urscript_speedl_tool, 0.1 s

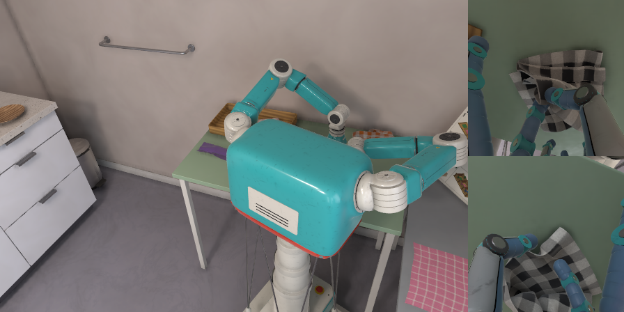R 370 1041 1028, -1 100 2, -63 -2 78, 28, tips 0 -21 123, 93 0 111, 0 21 123, -92 0 112. L 342 995 1187, 0 100 0, 69 1 72, 0, tips 0 8 120, 75 0 122, 0 -2 125, -80 0 120. Base. Camera 1095, -6 62 78, 100 9 0

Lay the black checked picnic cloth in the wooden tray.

speedl(in_tool([0.000, 0.021, 0.015, -0.03, -0.01, 0.19]), a=5) # right
rq_move(198) # right
set_thumb([0.000, 0.000, 0.000]) # right
set_index([0.000, 0.000, 0.000]) # right
set_middle([0.000, 0.000, 0.000]) # right
set_ring([0.000, 0.000, 0.000]) # right
speedl(in_tool([0.000, 0.000, 0.000, 0.00, 0.00, 0.00]), a=5) # left
rq_move(255) # left
set_thumb([0.000, 0.000, 0.000]) # left
set_index([0.000, 0.000, 0.000]) # left
set_middle([0.000, 0.000, 0.000]) # left
set_ring([0.000, 0.000, 0.000]) # left
set_base([0.000, 0.000, 0.00])
